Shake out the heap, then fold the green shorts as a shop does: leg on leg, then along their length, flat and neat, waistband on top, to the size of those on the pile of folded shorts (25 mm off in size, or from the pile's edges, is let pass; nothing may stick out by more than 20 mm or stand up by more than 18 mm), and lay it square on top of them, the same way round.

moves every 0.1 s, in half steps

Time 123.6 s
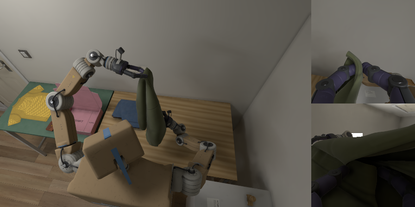C553 R483722399429431514432572513043t500470646i500530647e561748345 L479639393593520469478464410000t500504647i500489647e377661376

R500496496
hold
hold
hold
hold
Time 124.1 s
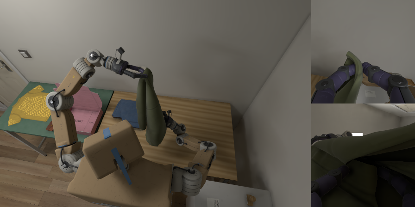C553 R483722399429431514432572513043t500470646i500530647e561747345 L479639393593520469478464410000t500504647i500489647e377661376

hold
hold
hold
hold
hold
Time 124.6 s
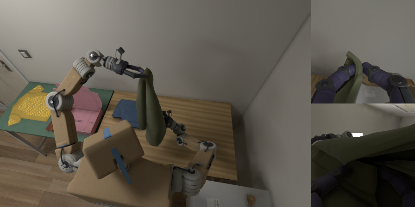C553 R483722399429431514432572513043t500470646i500530647e561747345 L479639393593520469478464410000t500504647i500489647e377661376

R497496497
R496492494
R495490491
R496490489
R496488489
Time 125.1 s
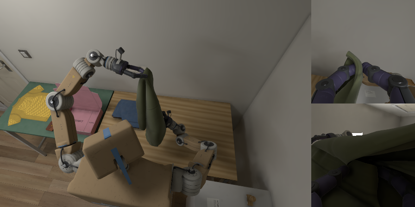C553 R483721398429431514432572513043t500470646i500530647e562746345 L479639393593520469478464410000t500504647i500489647e377661376

hold
hold
hold
Rt500505500i500495500
hold
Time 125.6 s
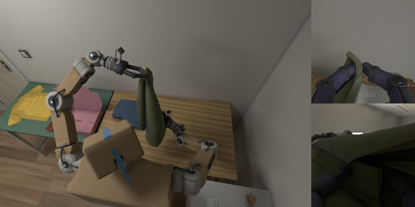C553 R483721397429431514432572513042t500471646i500529647e563746345 L479639393593520469478464410000t500504647i500489647e377661376

Rt500505500i500495500
Rt500505500i500495500
Rt500505500i500495500
Rt500505500i500495500
Rt500505500i500495500
